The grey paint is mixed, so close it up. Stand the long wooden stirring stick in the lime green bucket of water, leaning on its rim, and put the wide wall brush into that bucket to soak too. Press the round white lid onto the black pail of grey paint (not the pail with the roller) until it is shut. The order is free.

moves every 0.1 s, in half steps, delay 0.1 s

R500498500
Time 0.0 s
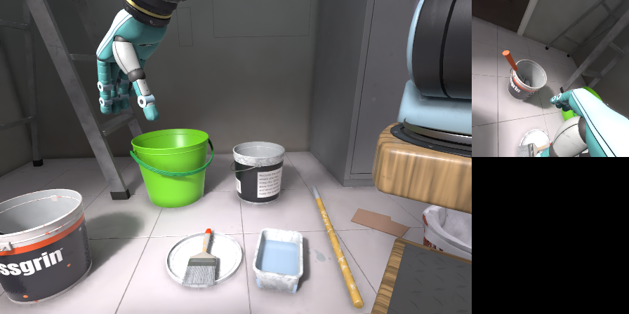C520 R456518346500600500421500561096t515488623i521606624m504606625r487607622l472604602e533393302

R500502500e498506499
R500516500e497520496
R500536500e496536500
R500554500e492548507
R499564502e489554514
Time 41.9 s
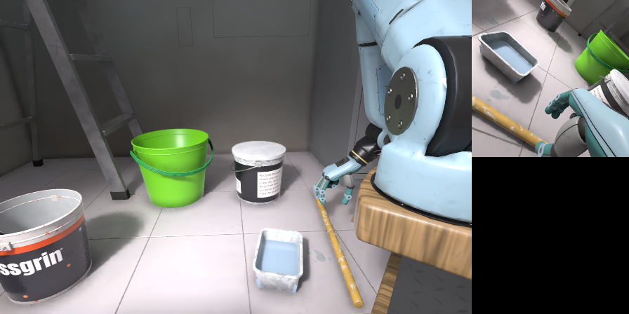C520 R570603424498600500400498510048t515515624i524578626m506578625r490540567l479539559e571463405

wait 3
R502496501
hold
hold
R499524502t500501500i500499500
R499550502t500507499i500496499m500497499r500500499l500500499
R497576501t500501500i500498500m500498500l500500501e538564523
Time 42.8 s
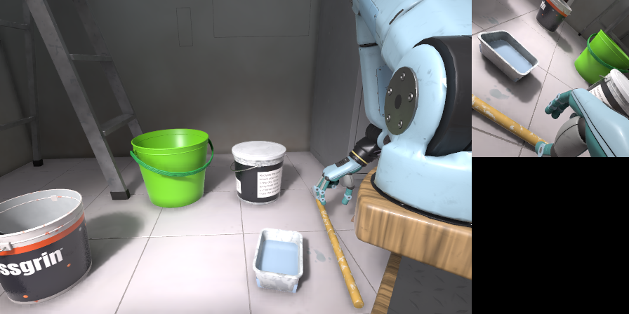C520 R570604425498600500400498510047t515515624i524578626m506578625r490540567l479539559e571464405

R497582501500502500500t500504500i500498500m500497500l500499500e564564516
R499574502t500498500i500501500m501500500l500500501e574558507
R499560502t500499500e566546501
R499546502m500501500e551540500
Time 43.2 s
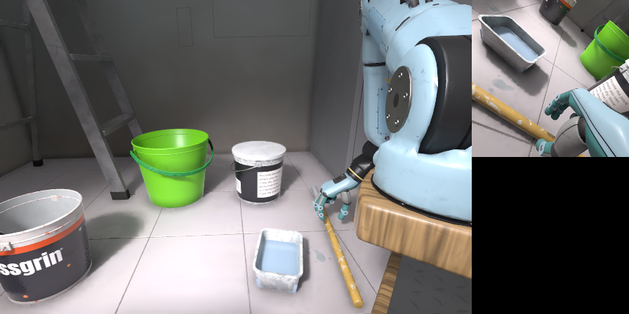C520 R570618425498600500401498510042t515518624i524576625m506576625r490540566l479539560e579474408

R500540500e540534500
R500536500e536534500
R500532500e531532500
R500520500e522524500
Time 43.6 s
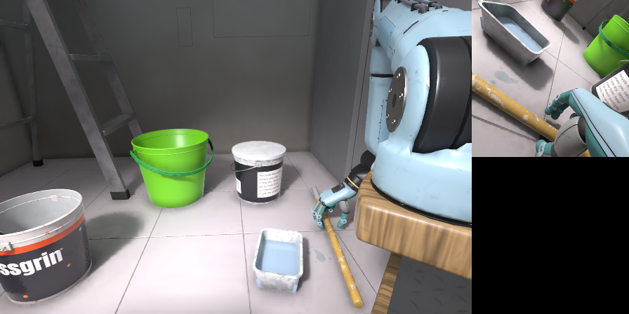C520 R570625425498600500401498511044t515517624i524576625m506576625r490540566l479539560e587481408

R500510500
hold
Rt500501500i500499500m500498500
Rt500505500i500495500m500495500
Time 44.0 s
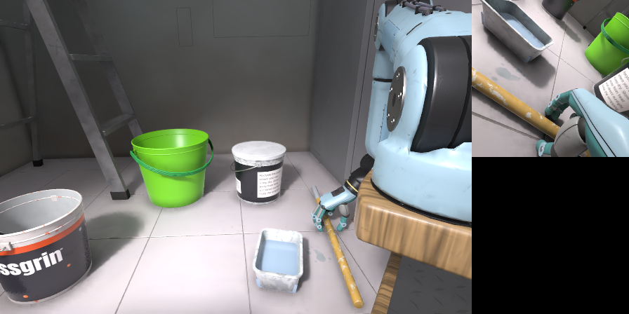C520 R570628425498600500401498510044t515517624i524576625m506576625r490540566l479539560e590484408

Rt500508500i500492500m500492500
Rt500511500i500490500m500490500
Rt500504500i500496500m500499500
Rt501508498i500497499m500496498r500500499l500500499
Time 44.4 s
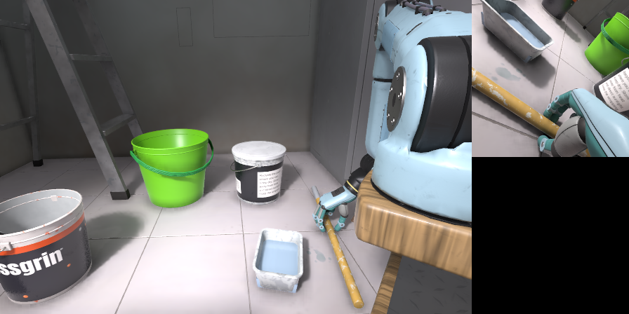C520 R570628425498600500401498511026t515526624i524568625m506567625r490540566l479539560e590484408

Rt500498500i500500501m500499500r500500501
Rt500501501i500497501m500496501
Rt500500501m500497501r500500501
Rt500503500i500496499m500497500l501500500
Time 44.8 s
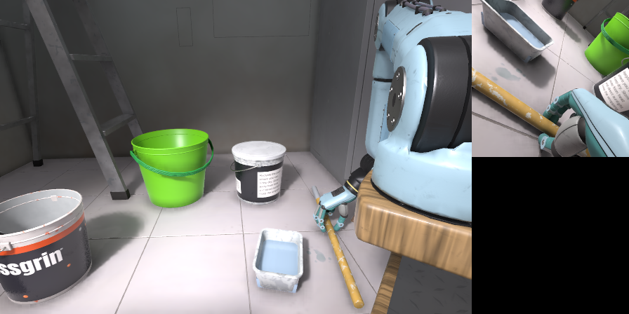C520 R570628425498600500401498511023t515527624i524566626m506566625r490540566l478539559e590484408

Rt501507498i499495498m500496498r500500499
Rt502519494i499489497m500491496r500500497l500500498
Rt503529489i498485495m500487494l500500497
Rt503527490i498486496r500500497l501500497
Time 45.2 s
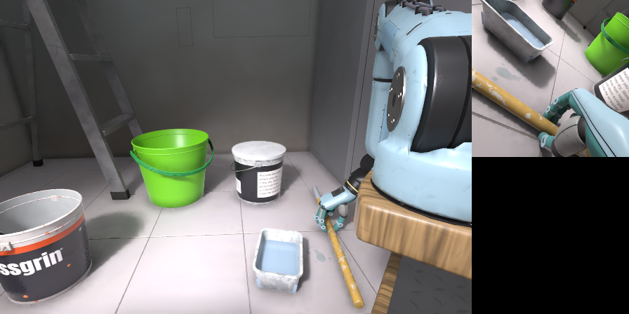C520 R570628425498600500401498510018t515530624i524563625m506563625r490540565l479539558e590484408

Rt502526490r500500497l501501497
Rt502523492i498487496m499489496r500500497
Rt501519493i499489496m499490496r500500497l500500498
Rt501516495i499491497m499492497r500500497l500500498
